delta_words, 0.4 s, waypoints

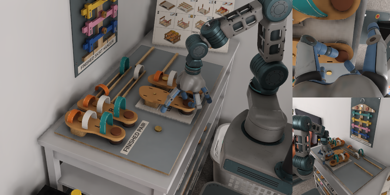R 213 826 1095, 0 100 0, 37 0 -93, 29, tips 0 -23 127, 102 0 154, 0 25 127, -103 0 153. Base. Camera 876, 4 59 81, 100 -6 0

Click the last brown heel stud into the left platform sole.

R right 1 down 16 close 15t500503498i498500500m500494496r502500501 B500500500
